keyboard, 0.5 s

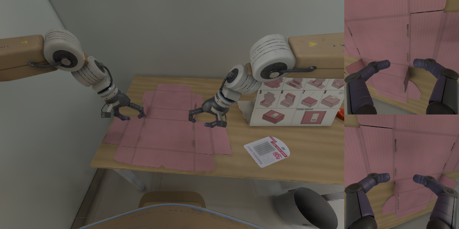R 114 402 293, -33 94 7, -94 -33 7, 43, tips 0 -30 131, 0 29 131. L -162 401 321, 33 94 1, -94 33 11, 43, tips 0 30 130, 0 -29 131. Base. Head 0 49. Camera 504, 0 76 65, 100 0 0

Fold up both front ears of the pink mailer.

R> d46 f46 s101 k5 l8 L> a64 f46 s90 k4 j9
